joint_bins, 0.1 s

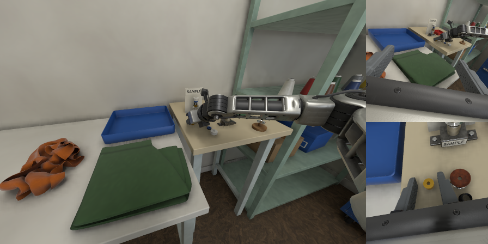R joints 101 59 -104 109 -130 54 64, 579 -258 21, 77 3 -64, 4 -100 0, 36. L joints -16 44 65 143 -58 67 -17, 290 257 183, 64 -76 -7, -76 -65 2, 110. Torso joints 239. Base. Camera 125 -33 298, 81 -32 -49, -36 -93 0

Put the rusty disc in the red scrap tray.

132 129 130 122 141 132 118 112 128 128 128 128 128 128 128 255 128 128 128 128
